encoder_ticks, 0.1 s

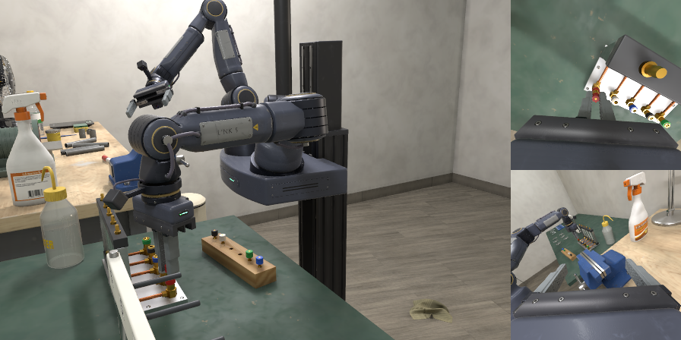R joints -10 9 -12 127 76 50 65, 402 -44 276, 33 88 -34, 86 -42 -27, 110. L joints 72 64 81 58 -83 91 -168, 452 613 71, -1 0 -100, 47 -88 0, 13. Torso joints 501. Camera 524 1306 411, -31 -92 -25, -94 33 -4
1934,2153,1913,3498,2911,2618,2789,110,2870,2777,2966,2705,1106,3085,133,13,501

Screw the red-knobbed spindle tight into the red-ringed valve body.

1934,2152,1913,3498,2911,2618,2789,110,2869,2777,2966,2706,1107,3085,134,30,501
